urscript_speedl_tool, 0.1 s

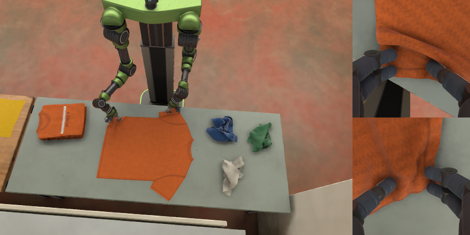R -456 1782 772, 0 100 -1, -95 0 31, 37, tips 0 -28 145, 12 24 146, -12 27 146. L 4 1782 849, 0 100 -1, -88 -1 -48, 36, tips 0 27 145, 12 -26 146, -12 -25 146. Base. Camera 2599, 1 91 40, 100 -2 0

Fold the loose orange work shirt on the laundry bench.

speedl(in_tool([-0.006, -0.003, -0.005, 0.00, 0.00, 0.00]), a=5) # right
rq_move(177) # right
set_thumb([0.000, 0.049, -0.004]) # right
set_index([0.000, -0.050, -0.009]) # right
set_middle([0.000, -0.039, -0.004]) # right
speedl(in_tool([0.000, 0.004, -0.006, 0.00, 0.00, 0.00]), a=5) # left
rq_move(176) # left
set_thumb([0.000, -0.050, -0.006]) # left
set_index([0.000, 0.040, -0.005]) # left
set_middle([0.000, 0.052, -0.005]) # left
set_base([0.000, 0.000, 0.00])
